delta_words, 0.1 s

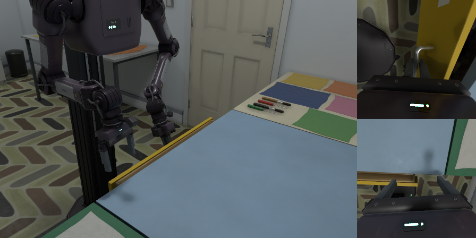R -181 549 800, 13 99 -10, -50 -2 -87, 110. L -27 734 1164, 33 91 -25, 72 -42 -55, 15. Base. Camera 1425, 1 45 90, 100 -2 0

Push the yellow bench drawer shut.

R right 0 L right 17 near 13 tipnear 1 tipright 2 close 1 B500500500
